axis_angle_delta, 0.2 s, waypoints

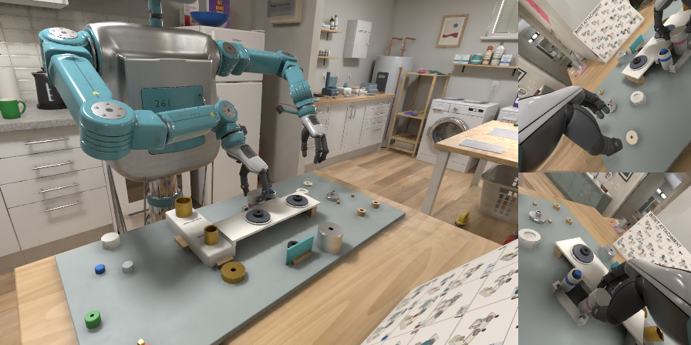R 423 46 86, 2 1 -100, 100 9 2, 29, tips 13 24 124, 25 68 125, 7 68 125. L 397 342 122, 2 0 -100, -97 26 -2, 52, tips 15 -13 124, 24 -80 125, 6 -80 126. Base. Camera 898 -439 436, -63 67 -39, 71 70 5

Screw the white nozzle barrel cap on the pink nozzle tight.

right position: 0.0 0.0 0.0; rotation: 0.00 0.00 -1.00 11.1; gripper: 1.4; thumb: 0.5 2.3 -0.6; index: -0.2 -1.0 -0.3; middle: -0.1 -1.1 -0.4
left position: 0.0 0.0 0.0; gripper: 5.2; thumb: 0.0 0.0 0.0; index: 0.0 0.0 0.0; middle: 0.0 0.0 0.0
base: 0.0 0.0 0.0
